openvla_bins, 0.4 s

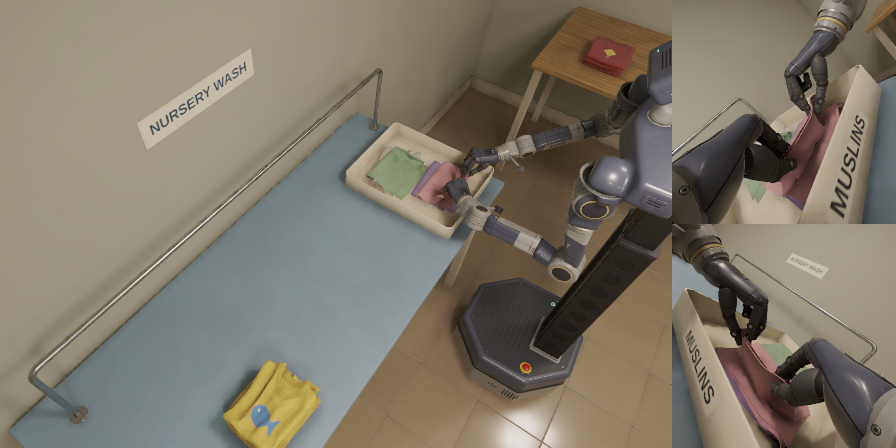R 494 -194 1864, -57 55 61, -81 -28 -51, 0, tips 19 36 125, 25 52 126, 8 48 126, -10 43 56, -22 42 51. L 431 -118 1810, -23 8 97, 5 100 -7, 0, tips 19 -36 125, 24 -52 126, 5 -47 125, -10 -43 56, -22 -42 51. Base. Camera 2218, 3 -61 -79

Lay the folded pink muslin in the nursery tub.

131 125 125 128 128 128 127 127 93 134 130 160 132 128 157 131 128 126 135 128 127 132 129 127 123 128 128 128 127 126 161 133 130 97 131 129 100 131 128 130 134 128 130 132 128 128 128
